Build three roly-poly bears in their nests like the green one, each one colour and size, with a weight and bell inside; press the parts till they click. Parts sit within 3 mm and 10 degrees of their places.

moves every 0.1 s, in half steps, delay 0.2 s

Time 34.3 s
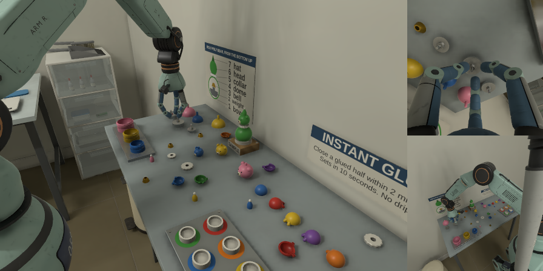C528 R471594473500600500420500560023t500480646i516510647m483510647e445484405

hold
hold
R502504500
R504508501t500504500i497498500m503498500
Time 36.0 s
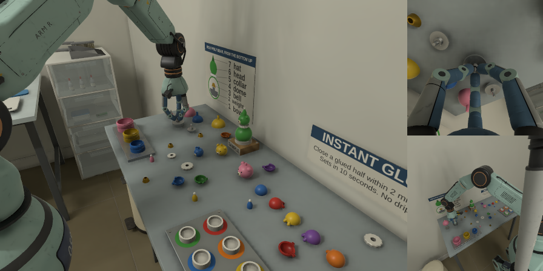C528 R472599474500600500420500560004t500490647i509505647m492505647e446487407

Rt500505497i494497496m506496496
Rt500510496i490494494m510495493
Rt500510495i489494493m511494492
Rm511494493
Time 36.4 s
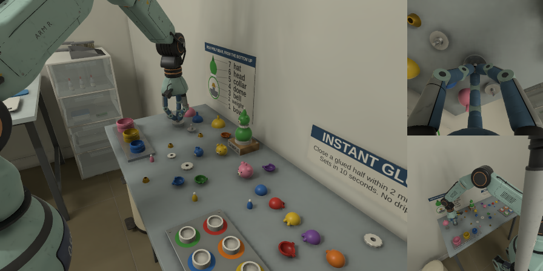C528 R472599474500600500420500560002t500490646i508505646m493504647e446487407

Ri490493493
Rt500508496m510494494
hold
hold
R500492500
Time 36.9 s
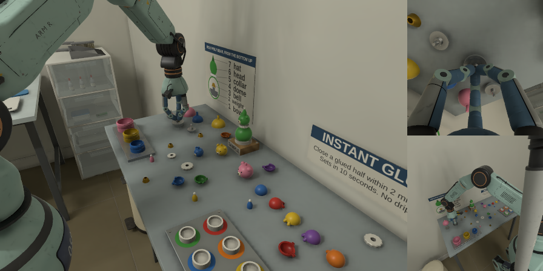C528 R472599474500600500420500560001t500491646i508505646m494504646e446487407

R500484500
R498472498
R492464497
R477460495
